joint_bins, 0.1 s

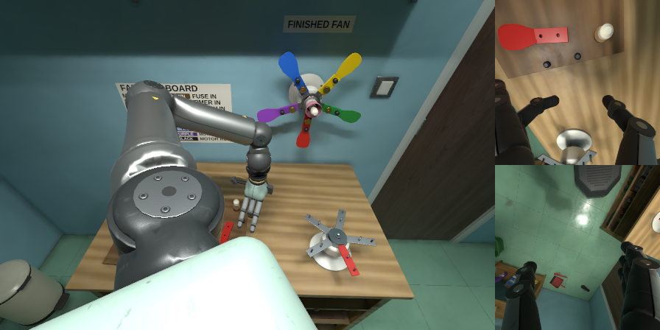R joints -39 143 49 102 -77 36 54, 521 -269 453, 0 0 -100, 0 100 0, 126, tips 0 -75 145, 23 74 147, 0 74 147, -23 74 147. L joints 80 91 -105 112 -66 -8 -30, 336 501 129, -1 -1 -100, 75 66 -1, 66, tips 0 49 145, 23 -103 129, 0 -35 136, -23 -103 129. Torso joints 875. Base. Head 64 42. Camera 91 77 788, 32 66 -68, 90 -44 0

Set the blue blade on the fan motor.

128 128 128 128 128 128 128 255 128 128 128 128 128 128 128 128 128 128 128 128 142 142 108 134 132 124 120 109 128 126 126 128 128 128 128 126 128 128 128 128 128 128 128 128 128 128
